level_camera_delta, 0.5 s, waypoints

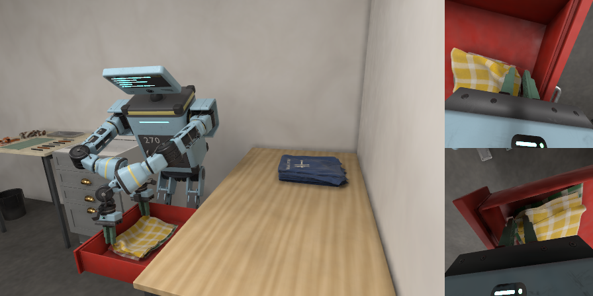R -423 693 1238, 8 99 -9, 93 -11 -35, 18. L -509 689 1009, 3 97 -23, -93 11 34, 18. Base. Camera 1448, -1 29 96, 100 5 0

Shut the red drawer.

R498483502501500502500 L497483501501500502500 B500500500
